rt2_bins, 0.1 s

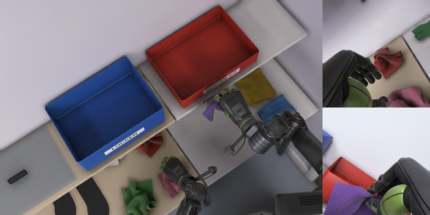R 517 -55 499, 71 -2 -70, 70 -2 71, 0, tips 17 34 124, 22 50 126, 2 46 125, -12 47 122, -27 49 109. L 493 166 141, 27 2 -96, -96 -8 -27, 33, tips 15 -23 124, 21 -71 125, 4 -71 125, -12 -71 122, -28 -73 109. Base. Camera 51 321 1932, 36 -13 -92, -55 -83 -10

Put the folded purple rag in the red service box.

0 135 129 129 128 133 127 255 128 128 128 128 128 128 128 128 128 128 128 128 128 128 128 128 128 128 128 128 128 168 128 128 128 128 128 128 128 128 128 128 128 128 128 128 128 128 128 128
